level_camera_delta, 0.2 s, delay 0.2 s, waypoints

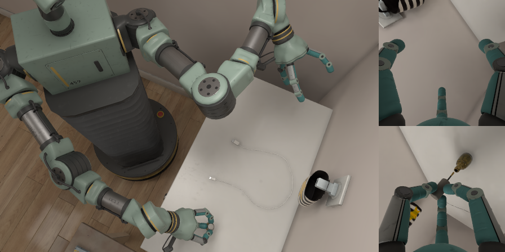R 42 984 -3, 68 73 -7, -27 35 90, 16, tips 0 -18 146, 10 6 144, -16 9 147. L 330 781 400, 54 63 -57, -44 78 45, 134, tips 0 75 147, 65 -38 146, -65 -37 147. Camera 1111, -1 95 32, 100 1 0

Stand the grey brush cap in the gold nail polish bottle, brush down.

R502508500503503500484t500504498i500500500m504495497 L501501500500499500499t500500500i500500500m501500500
